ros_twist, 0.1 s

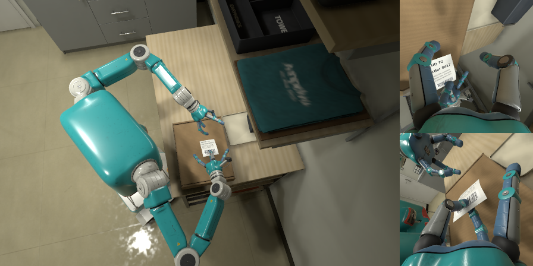R 321 -314 148, 48 79 -39, -20 -33 -92, 0, tips 0 -4 122, 85 0 118, 0 5 122, -76 0 121. L 415 -219 175, 22 -72 -66, 96 29 -1, 75, tips 0 40 123, 65 0 123, 0 -48 123, -98 0 106. Base. Camera 41 -544 1226, 27 29 -92, 74 -67 0

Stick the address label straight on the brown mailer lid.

right_twist: {linear: {x: 0.010, y: 0.015, z: -0.020}, angular: {x: -0.10, y: 0.03, z: 0.00}}
right_gripper: {position: 0.000}
right_thumb: {thumb_x: 0.000, thumb_y: 0.000, thumb_z: 0.000}
right_index: {index_x: 0.000, index_y: 0.000, index_z: 0.000}
right_middle: {middle_x: 0.000, middle_y: 0.000, middle_z: 0.000}
right_ring: {ring_x: 0.000, ring_y: 0.000, ring_z: 0.000}
left_twist: {linear: {x: -0.036, y: -0.012, z: 0.002}, angular: {x: -0.13, y: 0.03, z: -0.61}}
left_gripper: {position: 0.075}
left_thumb: {thumb_x: 0.000, thumb_y: 0.000, thumb_z: 0.000}
left_index: {index_x: 0.000, index_y: 0.000, index_z: 0.000}
left_middle: {middle_x: 0.000, middle_y: 0.000, middle_z: 0.000}
left_ring: {ring_x: 0.000, ring_y: 0.000, ring_z: 0.000}
cmd_vel: {linear: {x: 0.000, y: 0.000}, angular: {z: 0.00}}
